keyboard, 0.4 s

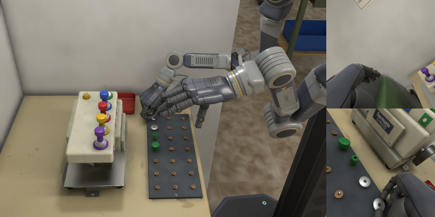R -4 886 1070, 6 99 -8, -84 0 -55, 10, tips 17 29 107, 18 63 108, 7 44 67, -10 40 60, -21 39 55. L 54 523 641, -47 88 -7, 87 47 13, 96, tips 15 12 123, 21 -106 124, 4 -106 125, -13 -107 122, -28 -104 102. Base. Camera 1661, 2 62 79, 100 -4 0

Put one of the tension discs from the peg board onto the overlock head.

R> r25 s1 x10 thumb 1 0 0 middle 0 0 -3 ring 0 1 -1 little -1 1 -2
